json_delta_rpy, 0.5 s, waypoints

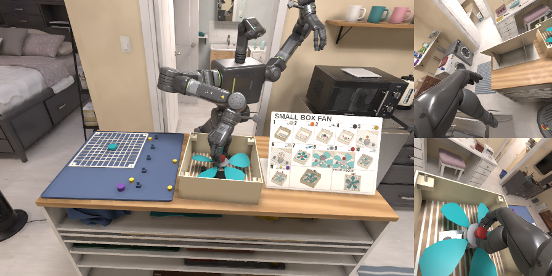R 517 -341 98, 0 1 -100, 45 -89 -1, 24, tips 14 28 125, 24 67 125, 6 66 125, -10 42 58, -22 41 52. L 261 239 442, 0 0 -100, -100 0 0, 96, tips 15 12 123, 21 -106 124, 4 -106 125, -13 -107 122, -28 -104 102. Base. Camera 1130 -682 640, -76 34 -55, 39 92 3

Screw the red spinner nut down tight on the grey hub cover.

{"right": {"position": {"x": 1.7, "y": 0.4, "z": 0.0}, "rotation": {"roll": -0.6, "pitch": 0.4, "yaw": -69.4}, "grip": 0.09, "thumb": {"thumb_x": 2.3, "thumb_y": 7.8, "thumb_z": -1.6}, "index": {"index_x": -0.6, "index_y": -3.7, "index_z": -0.8}, "middle": {"middle_x": -0.3, "middle_y": -2.9, "middle_z": -1.2}, "ring": {"ring_x": -0.2, "ring_y": 0.2, "ring_z": -0.2}, "little": {"little_x": 0.4, "little_y": -0.1, "little_z": 0.0}}, "left": {"position": {"x": 0.0, "y": -0.3, "z": 0.1}, "rotation": {"roll": 0.1, "pitch": 0.0, "yaw": 0.0}}, "base": {"forward": 0.0, "left": -0.1, "turn_left": 0.0}}
